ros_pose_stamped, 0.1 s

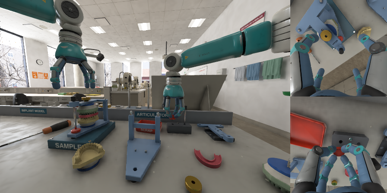R 564 -152 80, 0 0 -100, -76 -65 -1, 18, tips 0 -16 123, 17 0 122, 0 15 122, -14 0 122. L 512 205 205, 0 0 -100, -14 -99 0, 108, tips 0 61 123, 61 0 123, 0 -61 123, -61 0 123. Base. Camera 170 -7 202, 99 -7 -11, -7 -100 0
right_pose: {position: {x: 0.5642, y: -0.1517, z: 0.0801}, orientation: {x: -0.909, y: 0.417, z: -0.001, w: 0.003}}
right_gripper: {position: 0.0178}
right_thumb: {thumb_x: 0.0000, thumb_y: -0.0159, thumb_z: 0.1231}
right_index: {index_x: 0.0166, index_y: 0.0000, index_z: 0.1223}
right_middle: {middle_x: 0.0000, middle_y: 0.0153, middle_z: 0.1220}
right_ring: {ring_x: -0.0144, ring_y: 0.0000, ring_z: 0.1221}
left_pose: {position: {x: 0.5115, y: 0.2049, z: 0.2049}, orientation: {x: 0.997, y: -0.072, z: 0.000, w: 0.002}}
left_gripper: {position: 0.1081}
left_thumb: {thumb_x: 0.0000, thumb_y: 0.0608, thumb_z: 0.1232}
left_index: {index_x: 0.0607, index_y: 0.0000, index_z: 0.1233}
left_middle: {middle_x: 0.0000, middle_y: -0.0607, middle_z: 0.1233}
left_ring: {ring_x: -0.0608, ring_y: 0.0000, ring_z: 0.1231}
base: {forward: 0.0000, left: 0.0000, turn_left: 0.000}

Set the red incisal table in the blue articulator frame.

right_pose: {position: {x: 0.5357, y: -0.1285, z: 0.1175}, orientation: {x: -0.946, y: 0.324, z: 0.000, w: 0.003}}
right_gripper: {position: 0.0030}
right_thumb: {thumb_x: 0.0000, thumb_y: 0.0014, thumb_z: 0.1134}
right_index: {index_x: -0.0059, index_y: 0.0000, index_z: 0.1091}
right_middle: {middle_x: 0.0000, middle_y: -0.0056, middle_z: 0.1100}
right_ring: {ring_x: 0.0061, ring_y: 0.0000, ring_z: 0.1095}
left_pose: {position: {x: 0.5113, y: 0.2052, z: 0.2050}, orientation: {x: 0.997, y: -0.072, z: 0.001, w: 0.002}}
left_gripper: {position: 0.1082}
left_thumb: {thumb_x: 0.0000, thumb_y: 0.0610, thumb_z: 0.1232}
left_index: {index_x: 0.0609, index_y: 0.0000, index_z: 0.1235}
left_middle: {middle_x: 0.0000, middle_y: -0.0609, middle_z: 0.1235}
left_ring: {ring_x: -0.0608, ring_y: 0.0000, ring_z: 0.1235}
base: {forward: -0.0001, left: 0.0000, turn_left: 0.000}
